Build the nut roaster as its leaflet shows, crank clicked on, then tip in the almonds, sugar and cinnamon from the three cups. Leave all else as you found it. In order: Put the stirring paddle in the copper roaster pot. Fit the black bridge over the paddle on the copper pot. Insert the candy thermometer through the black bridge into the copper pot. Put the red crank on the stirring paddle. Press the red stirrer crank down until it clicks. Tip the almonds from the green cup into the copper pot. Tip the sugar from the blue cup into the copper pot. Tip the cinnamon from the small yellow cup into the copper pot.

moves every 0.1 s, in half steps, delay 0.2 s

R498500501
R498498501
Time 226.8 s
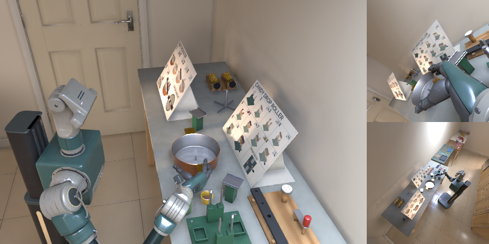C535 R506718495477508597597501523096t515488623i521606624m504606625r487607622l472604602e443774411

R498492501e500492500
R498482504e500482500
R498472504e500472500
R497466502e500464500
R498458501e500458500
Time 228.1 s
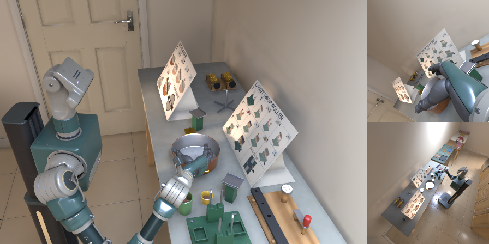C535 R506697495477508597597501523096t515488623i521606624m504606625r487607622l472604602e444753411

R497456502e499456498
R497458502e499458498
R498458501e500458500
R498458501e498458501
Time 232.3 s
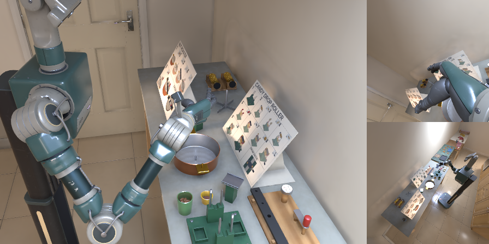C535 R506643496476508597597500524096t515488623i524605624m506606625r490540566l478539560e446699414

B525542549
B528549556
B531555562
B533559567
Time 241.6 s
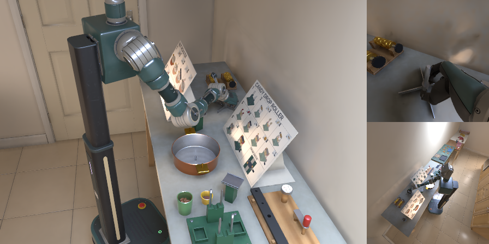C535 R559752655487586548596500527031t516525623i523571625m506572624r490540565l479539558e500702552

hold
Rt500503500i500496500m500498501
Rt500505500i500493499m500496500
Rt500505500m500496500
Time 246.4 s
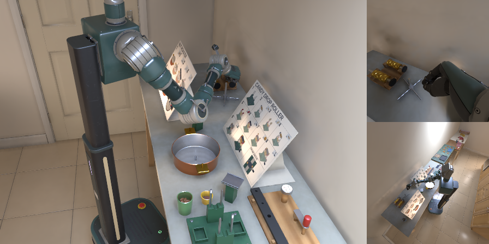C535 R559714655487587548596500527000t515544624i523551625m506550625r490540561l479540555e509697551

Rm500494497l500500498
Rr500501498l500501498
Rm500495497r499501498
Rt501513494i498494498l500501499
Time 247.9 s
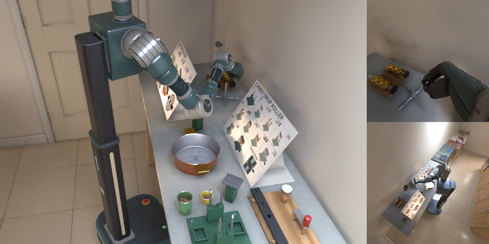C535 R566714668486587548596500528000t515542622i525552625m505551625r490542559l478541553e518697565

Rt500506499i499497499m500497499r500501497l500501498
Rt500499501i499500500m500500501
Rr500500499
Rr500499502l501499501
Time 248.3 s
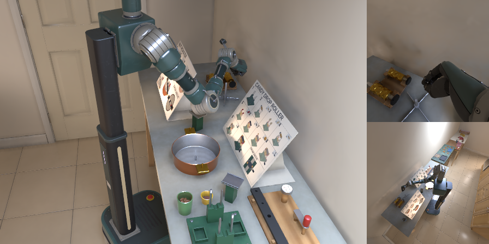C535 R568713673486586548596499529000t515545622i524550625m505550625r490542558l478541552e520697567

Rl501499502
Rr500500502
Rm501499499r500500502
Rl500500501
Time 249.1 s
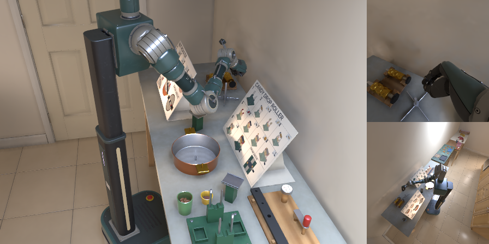C535 R569714672486586548596499529000t515543623i524551625m506551625r490542560l478540555e520697567

R489580493500444500500t499471502i501526501m500524501r500498504
R489584493500446500500t500469501i502529500m500529500
R491578495500456500500i499521499m500521499r500499503l500500502
R490564497500468500500i499510499r500500502
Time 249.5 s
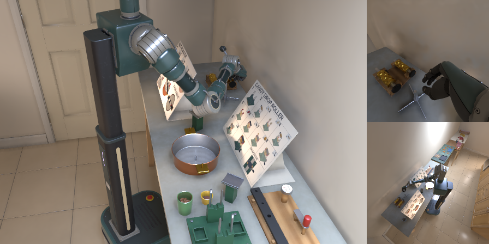C535 R567726672473587542583500555028t514525625i525568627m506568627r490540563l478540556e524694562

R494534499502482499500
Rt501500500m501500499l500500501
R497500500l501499502
Rt500501500
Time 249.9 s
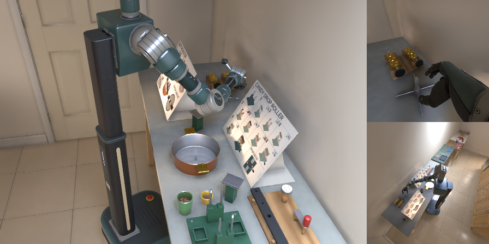C535 R565737671465587536571499571059t515509624i524583626m506584626r490540566l478540558e526693563

Rl501499501
hold
R496502501t500503500i500499499m500498500
R492518506t500505500i499493499m500495500
R486536511t500505500i500490499
R481546515498500501500t500505500i500495500m500495500
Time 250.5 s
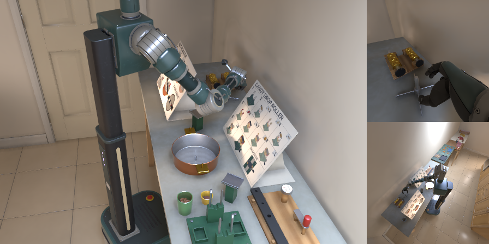C535 R565737671465587536571499571056t515511624i524582625m507582625r490540566l479539560e525694563

R480546516t500504500i500496500m500495500
R482542517t500504500
R484538512t500504500m500497500
R487528510t500504500i500498500
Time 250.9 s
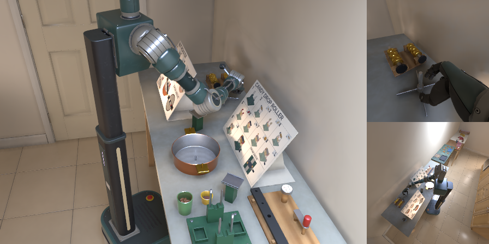C535 R562746674464587535571500571043t515517624i524575625m507576625r490540566l479539560e522695568

R489520509t500501500i500499500
R494510505t500504499i500498500m500498500
Rt500499500i500501500m500500501
Rt500499500
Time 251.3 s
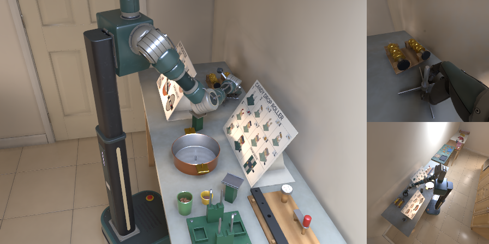C535 R560752676465587535571500571038t515521624i524573625m507574625r490540566l479539560e521696570

Rm500501500
hold
Rt500504500i500496500m500494499
Rm500495500
Rt500505500m500495500
Rt500504500i500496500m500496500
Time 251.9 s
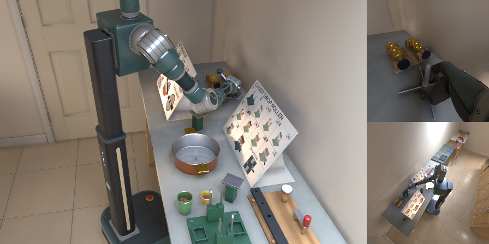C535 R560752676465587535571500571034t515522624i524572625m507571625r490540566l479539560e521696570

Rt500503500i500496500m500495500
Rt500503500i500496500m500495500
Rt500504500i500496500m500495500
Ri500496500m500495500
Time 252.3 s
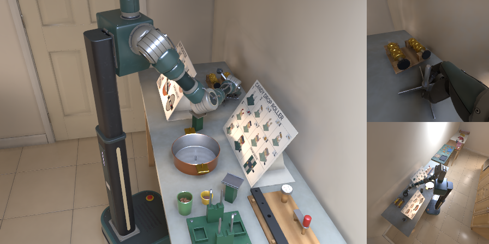C535 R560752676465587535571500571024t515526624i524567625m507565625r490540566l479539560e521696570

Rt500504500i500496500m500495500
Rt500504500i500496500m500501500
Rt500499500i500496500
Ri500498501
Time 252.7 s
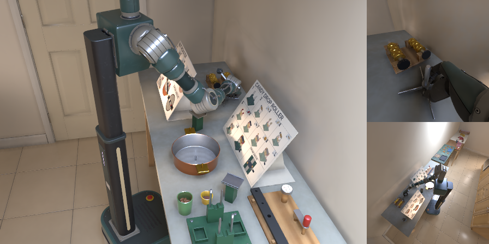C535 R560752676465587535571500571017t515529624i524562625m507561626r490540566l479539560e521696570

Rt500507498i499498499m499495498l500500499
Rt501514496i499495498m499491497r500500497l500500497
Rt501519495i498493497m499489497
Ri499492497m500491497r500500497
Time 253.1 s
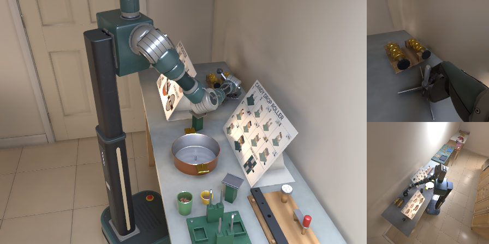C535 R560752676465587535571500571016t515530624i524561626m506561625r490540566l479539559e521696570

Rr500500497l501501498
Rr500500497l501501498
Rl501501498
Rr500500497l500500498
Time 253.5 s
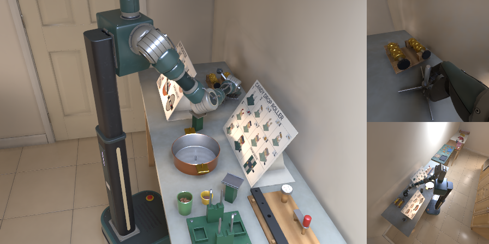C535 R560752676465587535571500571014t515531624i524561625m507560625r491540561l479540555e521696570

hold
Rr500501497l500500498
R497492500
R497482500
R498468501r499501499l500501499
R498458501
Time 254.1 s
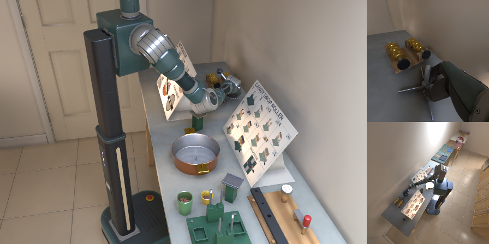C535 R560752676465587535571500571014t515531624i524561625m507560625r491540557l479540552e521696569

R498450501
R497448500i499493498r500502499l500501499
R498434501
R497422502e522484490
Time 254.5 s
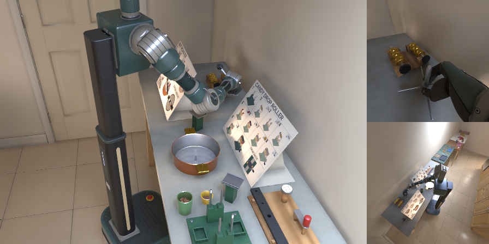C535 R560743676465587535571500571014t515531624i524561625m507560625r490541557l478541552e522695567

R498412501
R497414500
R497412500
R496414501
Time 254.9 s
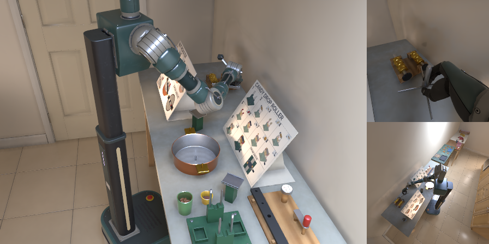C535 R560728676465587535571500570014t515531624i524561625m507560625r490543556l478542551e526692565

R497414502
R498412501
R498414501
R497414500
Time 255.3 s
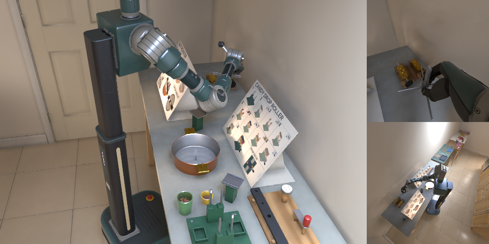C535 R560711676465587535571500570014t515532624i524561625m507560625r490543556l478542551e531688566

R498412501t502516495m499491496
R498412501
R497412502
R496420501
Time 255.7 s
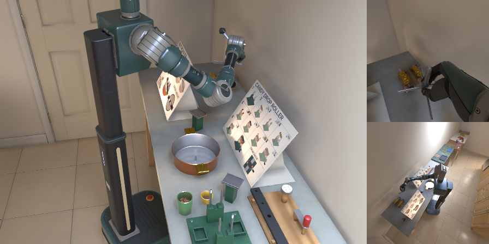C535 R560694676465587535571500570014t515531624i524561625m506560625r490543556l478542551e536683568

R497446500
hold
hold
hold
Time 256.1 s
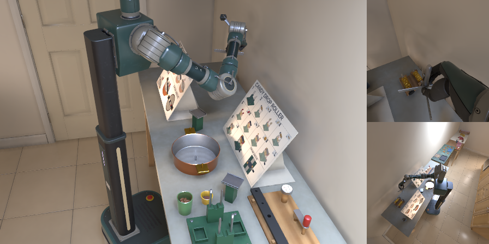C535 R560680676465587535571500571014t516531624i524561625m506560625r490543556l478542551e539678571

hold
R496498501
hold
R496500501
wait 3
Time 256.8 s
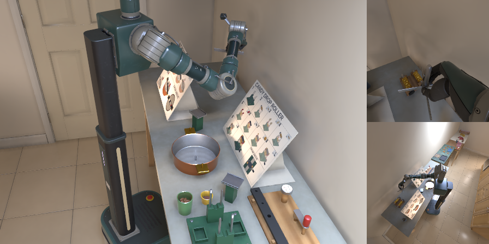C535 R560681676465587535571500571014t516531624i524561625m506560625r490543556l478542551e538678571

B499499499
B494495493
Ri498493498m500490495 B485488482
B473479468
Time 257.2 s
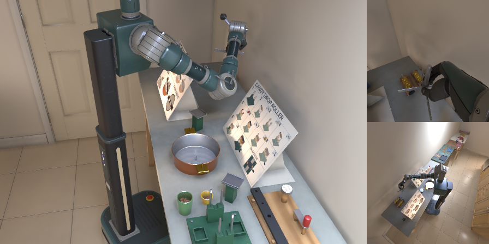C535 R560681675465587535571500570014t516531624i524561625m506560625r490543556l478542551e538678569

B462471455
B453465445
B448462439
B446461437
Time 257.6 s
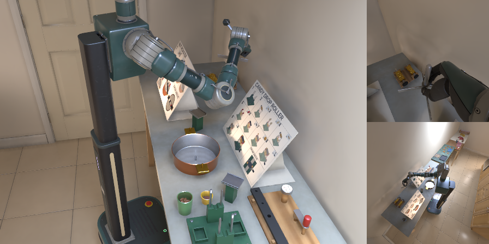C535 R564681644469587539579500562014t516531624i523561625m507560625r490543556l478542551e530679541

Rt500516494 B447462438
B450464442
B457468449
B465474459
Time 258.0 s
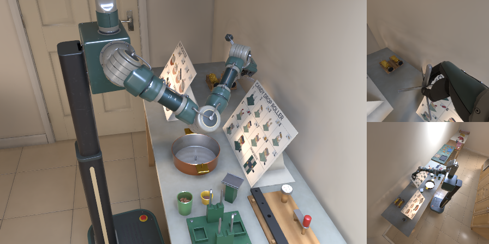C535 R562681596476587544588500547014t516531624i523561625m507560625r490543556l478542551e511678502

R499498506 B476482471
B488491484
hold
hold
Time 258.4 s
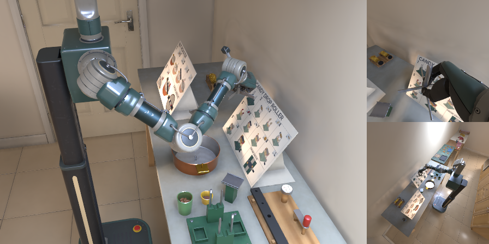C535 R557680571481587546592500539014t515531624i523561625m507560625r490543556l478542551e498678483

hold
hold
hold
hold
